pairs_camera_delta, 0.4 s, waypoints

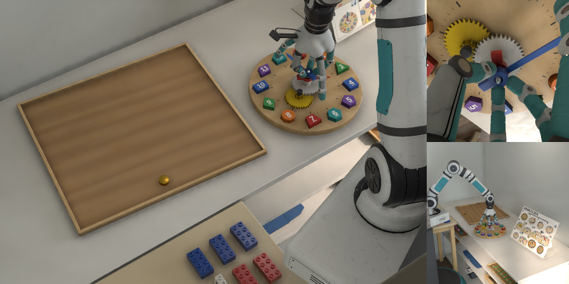R 247 -187 1707, -1 62 78, 83 -44 36, 19, tips 0 -16 146, 89 -29 145, 11 15 147, -10 15 146, -89 -29 145. Base. Camera 1316, 2 -61 -79

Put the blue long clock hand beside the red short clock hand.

position x=+0 y=+2 z=+3 rotation rx=+0.1 ry=+0.0 rz=+0.0 grip=-15 thumb thumb_x=+0 thumb_y=+9 thumb_z=-5 index index_x=+1 index_y=+0 index_z=+0 middle middle_x=-6 middle_y=-7 middle_z=-5 ring ring_x=+7 ring_y=-7 ring_z=-5 little little_x=+0 little_y=+0 little_z=+0 | base forward=+0 left=+0 turn_left=+0.0
